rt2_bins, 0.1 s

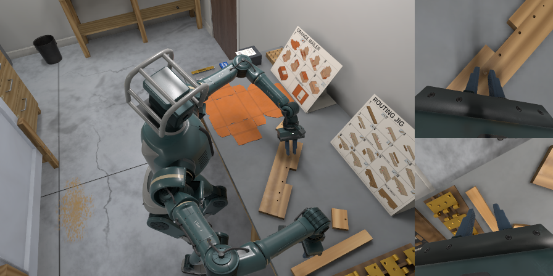R 471 -349 149, 0 -1 -100, -15 99 -1, 41. L 514 129 57, 7 -41 -91, -99 -17 0, 20. Base. Camera 240 -720 1176, -8 65 -76, 100 3 -8

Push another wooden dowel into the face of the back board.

0 128 128 128 128 128 128 160 130 128 128 138 130 128 208 128 128 128
